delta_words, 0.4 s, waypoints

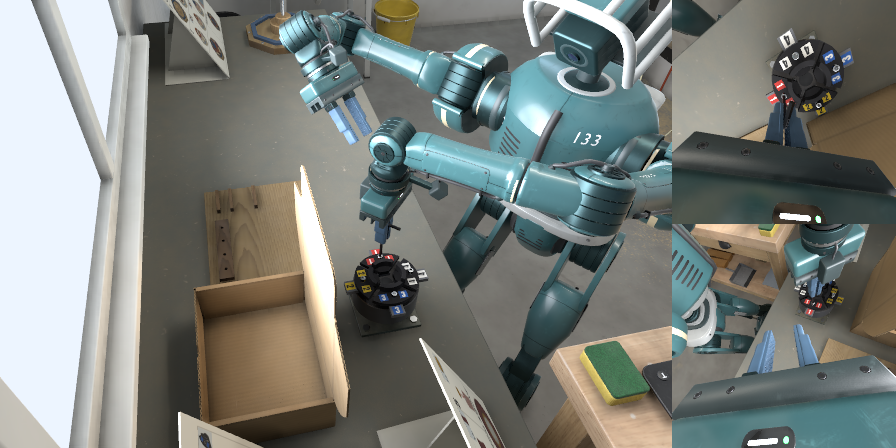R 52 601 832, 53 70 -48, -68 0 -74, 28. L 98 715 679, 0 100 -1, -51 0 -86, 5. Base. Camera 878, 1 71 70, 100 -2 0

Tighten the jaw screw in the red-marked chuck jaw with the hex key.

R right 0 L right 1 down 1 near 1 cw 51 close 5
